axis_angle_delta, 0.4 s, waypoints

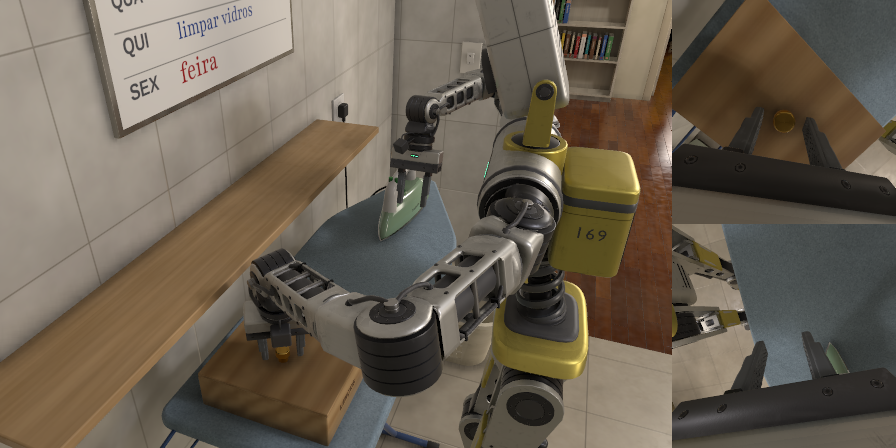R 286 -201 1050, 1 26 -96, 100 -5 0, 44. L 402 289 979, 12 -23 -97, -88 -47 0, 50. Base. Camera 57 941 1653, 30 -81 -50, -94 -33 -2

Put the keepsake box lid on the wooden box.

right position: 0.0 0.0 0.0
left position: -6.4 7.4 10.7; rotation: 0.22 0.10 0.97 5.6
